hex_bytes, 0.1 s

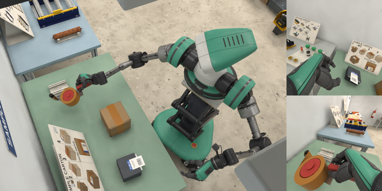R -329 1417 900, -47 84 -26, -49 -1 87, 16, tips 15 28 125, 22 60 126, 4 59 125, -12 57 121, -28 59 109. L 261 1285 372, -68 64 35, 47 1 88, 23, tips 15 -21 124, 15 -73 125, 7 -43 74, -9 -41 66, -21 -39 60. Base. Camera 1577, 4 86 51, 100 -5 0

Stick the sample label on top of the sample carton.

7EF80D84087580474FFCB800800800800800800800800800800800800800800800800800800800800800C36800800800800800800800800800800800800800800800800800800
